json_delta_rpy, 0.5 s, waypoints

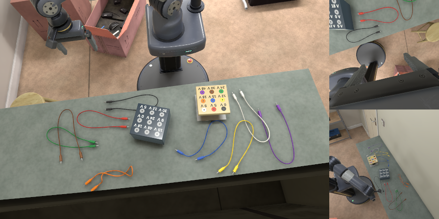R 267 -351 312, 0 0 -100, 0 -100 0, 110. Base. Camera 811 -22 968, -36 -4 -93, 9 99 -8

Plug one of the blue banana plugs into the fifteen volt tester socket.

{"arm": {"position": {"x": 112.5, "y": 158.4, "z": 37.4}, "rotation": {"roll": 0.2, "pitch": -2.3, "yaw": 4.9}}, "base": {"forward": -0.3, "left": 0.3, "turn_left": 0.0}}
